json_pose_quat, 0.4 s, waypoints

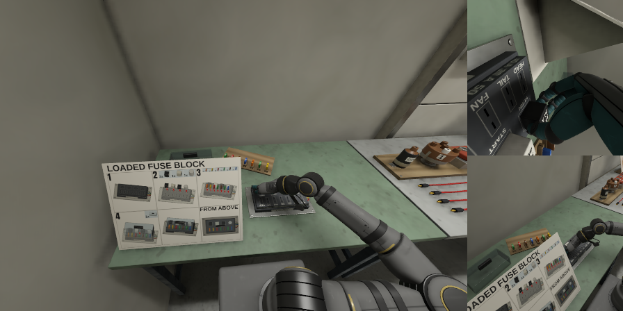R 410 0 61, 62 1 -78, 1 100 2, 22, tips 13 21 104, 22 55 105, 3 56 105. Base. Camera 24 151 591, 75 -7 -66, -9 -100 0
{"arm": {"position": [0.410, 0.000, 0.061], "rotation": [0.328, 0.008, 0.944, 0.008], "gripper": 0.022, "thumb": [0.013, 0.021, 0.104], "index": [0.022, 0.055, 0.105], "middle": [0.003, 0.056, 0.105]}, "base": [0.000, 0.000, 0.000]}

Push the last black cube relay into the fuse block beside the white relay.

{"arm": {"position": [0.410, 0.000, 0.063], "rotation": [0.329, 0.006, 0.944, 0.008], "gripper": 0.023, "thumb": [0.013, 0.020, 0.104], "index": [0.022, 0.056, 0.105], "middle": [0.003, 0.058, 0.105]}}
